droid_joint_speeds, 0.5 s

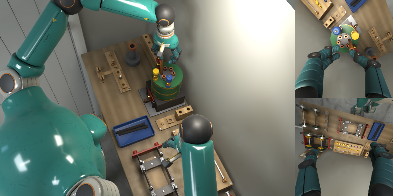R joints 126 98 -73 120 128 -109 -34, 293 -303 405, 1 0 -100, 0 100 0, 126, tips 0 -75 146, 12 74 147, -12 74 147. L joints 138 40 -121 75 -42 70 166, 537 67 313, 9 -5 -99, -53 85 -9, 22, tips 0 22 147, 12 -18 147, -12 -18 147. Torso joints 473. Base. Camera 30 -445 1277, 31 38 -87, 80 -61 2

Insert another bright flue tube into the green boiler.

[0.00, 0.00, 0.00, 0.00, 0.00, 0.00, 0.00, 0.00, 0.000, 0.000, 0.000, 0.000, 0.000, 0.000, 0.000, 0.000, 0.000, -0.08, -0.03, -0.03, 0.07, -0.05, -0.15, 0.05, 0.77, 0.000, -0.005, -0.001, 0.000, 0.000, 0.000, 0.000, 0.000, 0.000, 0.000, 0.000, 0.000, 0.000]
